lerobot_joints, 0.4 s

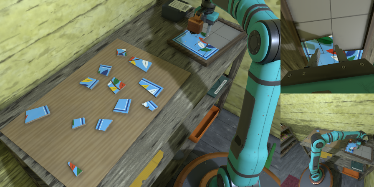R joints 38 13 95 0 72 -136, 623 -446 54, 0 0 -100, -99 -12 0, 49. Camera 51 563 856, 47 -46 -76, -70 -72 0
{"j1.pos": 38.5, "j2.pos": 13.2, "j3.pos": 94.9, "j4.pos": 0.1, "j5.pos": 71.8, "j6.pos": -135.5, "grip.pos": 44}

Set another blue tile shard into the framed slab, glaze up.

{"j1.pos": 38.5, "j2.pos": 13.0, "j3.pos": 94.0, "j4.pos": 0.1, "j5.pos": 72.9, "j6.pos": -135.5, "grip.pos": 44}
